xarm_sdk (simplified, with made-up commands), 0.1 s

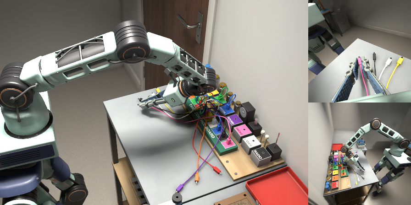R 446 103 53, -63 48 -61, 59 81 2, 11. Base. Camera 159 -909 1009, 22 71 -67, 95 -30 0
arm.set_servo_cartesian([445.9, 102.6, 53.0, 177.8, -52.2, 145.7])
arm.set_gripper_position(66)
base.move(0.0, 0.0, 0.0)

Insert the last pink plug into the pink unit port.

arm.set_servo_cartesian([451.8, 90.4, 97.5, 175.0, -45.1, 150.6])
arm.set_gripper_position(0)
